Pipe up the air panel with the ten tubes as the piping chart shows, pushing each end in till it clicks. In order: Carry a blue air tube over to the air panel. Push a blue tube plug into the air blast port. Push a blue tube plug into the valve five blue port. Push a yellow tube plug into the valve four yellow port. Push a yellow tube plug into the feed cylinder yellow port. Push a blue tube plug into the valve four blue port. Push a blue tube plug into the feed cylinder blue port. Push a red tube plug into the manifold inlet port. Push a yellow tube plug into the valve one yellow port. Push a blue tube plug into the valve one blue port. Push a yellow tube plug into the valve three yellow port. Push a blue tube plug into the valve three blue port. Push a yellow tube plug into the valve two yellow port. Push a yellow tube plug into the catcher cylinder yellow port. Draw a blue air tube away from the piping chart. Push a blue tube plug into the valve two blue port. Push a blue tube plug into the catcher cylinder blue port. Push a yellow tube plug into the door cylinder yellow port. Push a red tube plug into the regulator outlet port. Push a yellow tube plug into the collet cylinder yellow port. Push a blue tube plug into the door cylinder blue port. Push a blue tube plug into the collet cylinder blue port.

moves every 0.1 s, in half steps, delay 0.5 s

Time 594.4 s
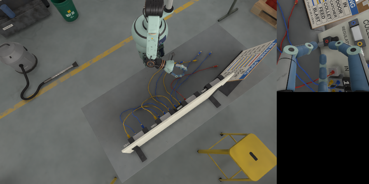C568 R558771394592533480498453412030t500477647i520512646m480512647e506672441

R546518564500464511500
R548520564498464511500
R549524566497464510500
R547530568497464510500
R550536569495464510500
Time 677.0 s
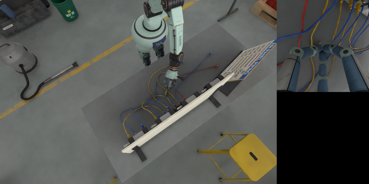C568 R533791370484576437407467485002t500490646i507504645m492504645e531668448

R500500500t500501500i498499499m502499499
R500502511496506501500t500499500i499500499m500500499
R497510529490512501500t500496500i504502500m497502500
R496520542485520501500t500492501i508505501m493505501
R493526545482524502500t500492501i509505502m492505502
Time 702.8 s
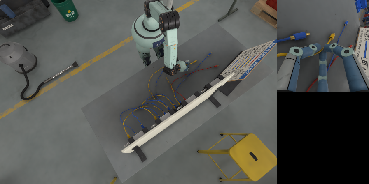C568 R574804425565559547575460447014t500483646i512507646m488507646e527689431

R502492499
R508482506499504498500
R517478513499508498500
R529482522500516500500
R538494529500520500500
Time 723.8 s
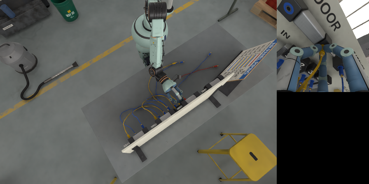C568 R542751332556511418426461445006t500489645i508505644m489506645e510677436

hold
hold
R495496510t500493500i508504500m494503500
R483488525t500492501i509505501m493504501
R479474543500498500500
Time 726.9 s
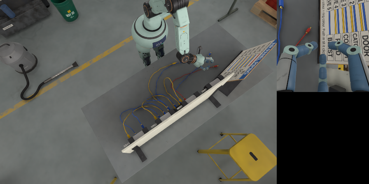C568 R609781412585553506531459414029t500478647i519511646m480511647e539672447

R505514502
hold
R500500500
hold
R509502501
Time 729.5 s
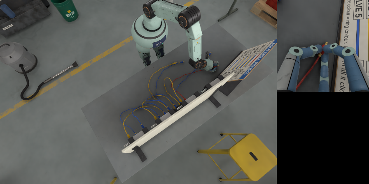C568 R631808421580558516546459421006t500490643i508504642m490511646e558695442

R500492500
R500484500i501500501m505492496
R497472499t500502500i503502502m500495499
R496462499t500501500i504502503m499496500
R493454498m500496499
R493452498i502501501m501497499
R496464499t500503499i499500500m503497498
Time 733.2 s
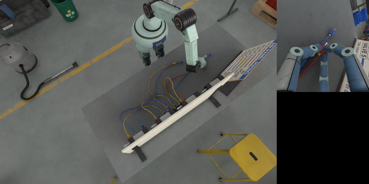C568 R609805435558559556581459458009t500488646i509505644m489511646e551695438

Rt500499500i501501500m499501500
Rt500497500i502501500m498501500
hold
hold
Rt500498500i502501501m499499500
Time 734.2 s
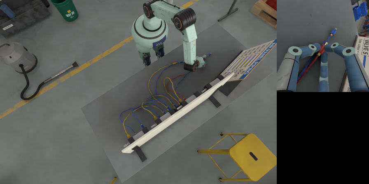C568 R609807436561559553579459454014t500486646i510506644m487512647e551694438

R502512499t500497501i496497500m499498500
Rt500499499i497498497m502494497
R504508499t500502499i493496495m507491495
R502506499t500505498i490495493m510489493
Ri491495495m509490494
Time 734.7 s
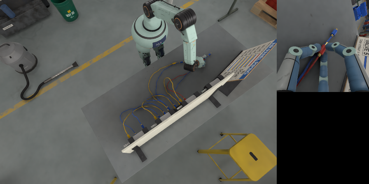C568 R609808437561558553579459454012t500488645i512508647m488510647e551695438

R502504499
Ri492496496m509490494
R502502499
R502500499
R500498500
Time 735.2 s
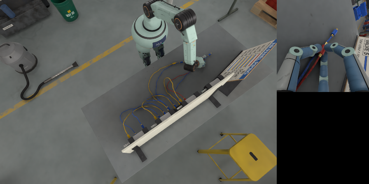C568 R609808437561558553579459454009t500489645i510506645m489510646e551695437

R501494502t500506497i493497497
R500490500t500506497i496499498m507492495
R500484500t500505498i498500500m506493496
R497470499i499500500
R497458497m506492496
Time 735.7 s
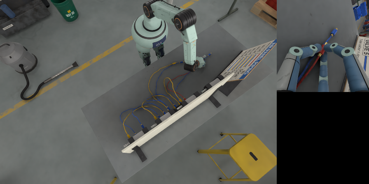C568 R609808436561558553579459454009t500488645i509505645m489509646e551695438

R494454496i498500499
R494458496
R497472497
hold
hold
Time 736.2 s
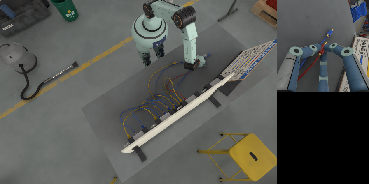C568 R609802436561559553579459454009t500487646i509505645m489509646e550691439

Ri499500500m506493496
R499500498
R493494492500508500500
R486488484500518500500
R477480476500524500500t499506497i500499500m506492496
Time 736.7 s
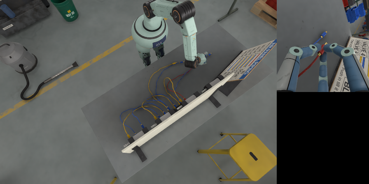C568 R608795436561559553579459454009t500487646i509505645m488508646e548685442

R473476471500528500500
R472476469501532502500
R473478471501532502500
R474478473498534501500
R474476473498534501500
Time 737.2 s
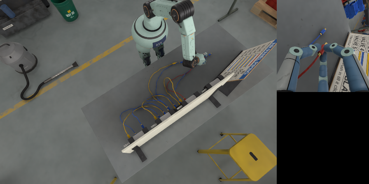C568 R606793433565559548575459447009t500487646i509505645m489508646e546683442

R474478475500532500500
R474480475500532500500
R475480477500532500500
R476480479500532500500
R476482481500532500500
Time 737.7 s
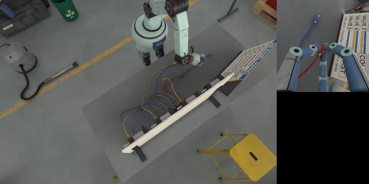C568 R599787425576559526556459428009t500487646i510505645m489508646e537674445

R476486479500534500500
R477488478498534501500
R479490478498532501500
R479490478500532500500
R479496478500532500500
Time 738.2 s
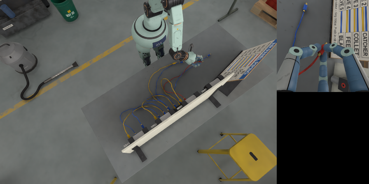C568 R592781417581559502532460414009t500487646i510505645m489508646e531667450

R482498474500534500500
R484500474499534503500
R484504474499534503500t499507496m506491495
R487504470500534500500
R489508468500532500500t499508496i499500499m507491495
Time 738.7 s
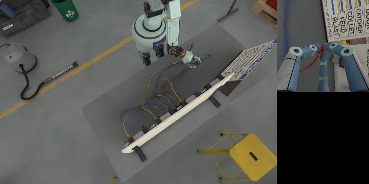C568 R585779411578559477504460409009t500487646i510505645m489508646e528662455

R492510465498532501500t499507497i499500500m506491496
R497512461498534501500t499508496m507491495
R501512455497534499500t499509495i498499499m508490494
R511514447494532496500i498498499m509490494
R522516437492530494500t499509496
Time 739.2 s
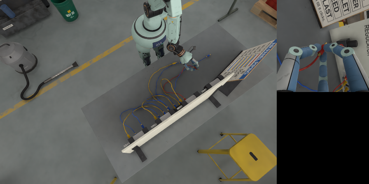C568 R581779403567559455476460412009t500487645i510505645m488508646e530660457

R533518431492524496500t499508496
R539518431495516498500
R535518443
R528516460501500502500
R516508479
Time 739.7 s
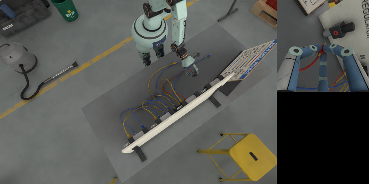C568 R581783390552557436450459424009t500487645i509505645m488508646e536664455

R504502494500500500500t499507497i499500500m507491495
Rt499505498i500501500m506492496
R500500500
Rt499507497
R502500499
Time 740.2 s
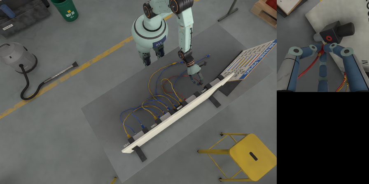C568 R589787375546555430443458429009t500487645i509505645m488508646e543673449

R505500496497500497500
R508500493492502496500
R511500490
R511500488497500499500
hold
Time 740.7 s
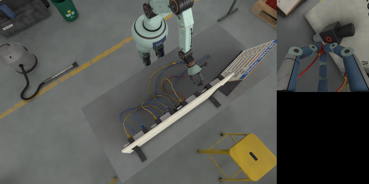C568 R589787375546555430443458430009t500487646i510505645m488508646e544674449

hold
R500500500
hold
hold
R499502498
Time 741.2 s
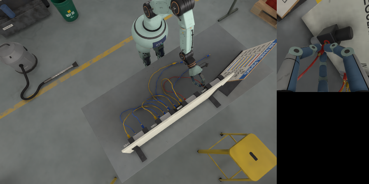C568 R591787373547551428442456431009t500487646i509505645m488508646e545676448

hold
R501502497
R501500496
R502500495
Ri500499500
R503500497
R502500495
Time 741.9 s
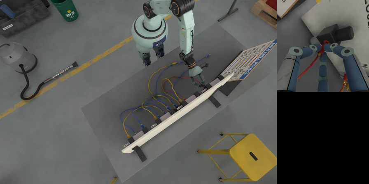C568 R591788372547551428442457431009t500487646i509505645m488508646e545676447

R504500494
R506500492
Ri499499500m508491495
Rt499508496i498499499m509491494
Rt499509495i497498498m510490493
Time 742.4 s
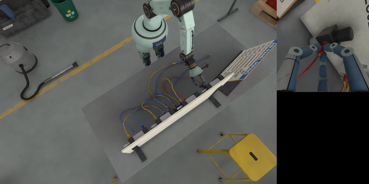C568 R592788371547551428442457431009t500487646i510505645m488508646e545677447

Rt499509495
Rt499506497i498499499m507493495
Rt500502499i499500500m502498499
R500500500497500499500t500499500i501501500m499501500
R499504503489500493500t500497500i503502500m497501500
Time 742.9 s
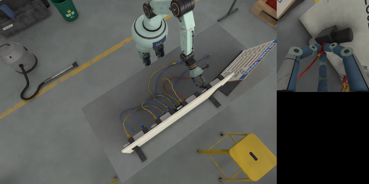C568 R593788370547551428442457431009t500487646i509504645m488507646e546677447

R498508505482500485500t500496500i504502500m497501500
R498508505477498483500m498501500
R498506505475498483500t500499500i504502501
R496508506474500481500t500499501i503502501
R496508506474500481500i503502501m499500500
R495508504475500483500t500499501i502502501
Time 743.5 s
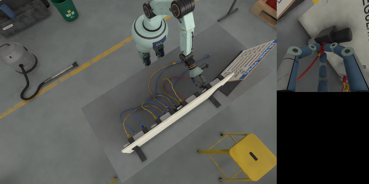C568 R592788371548546425440455434013t500485646i511505645m486509646e546678446

R497506503478500486500t500499500
R497504503487500492500
hold
R500500500
hold
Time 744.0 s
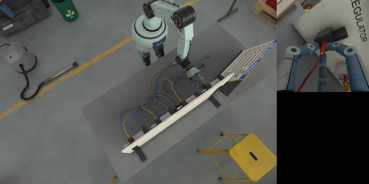C568 R592789372554520418433451444020t500482646i515508646m484509646e550691439

hold
hold
R501500497t500505500i496498500m504498500
hold
Ri496498500m504498500
Rt500505500i496498500m504497500
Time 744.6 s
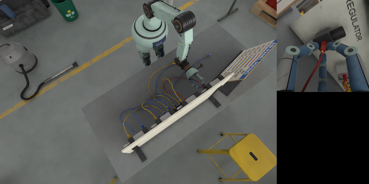C568 R591789372555511417431450448021t500481646i516509646m484509646e551697436

R501500497i496498500m504497500
R502498495t500505500i495497500m501500500
R504498492t500505497i493496496m507496496
R507498489t500514492i481489487m520489487
R510500486t500522485i472484476m530483476
R509500484t500524484i471483475m532483474
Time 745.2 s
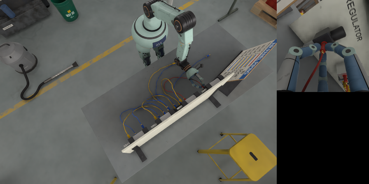C568 R592790372555511417431450448012t500486646i512507647m487507647e551698436

R509500484t500523485i471484476
R509500484m531484475
R510502486
hold
hold
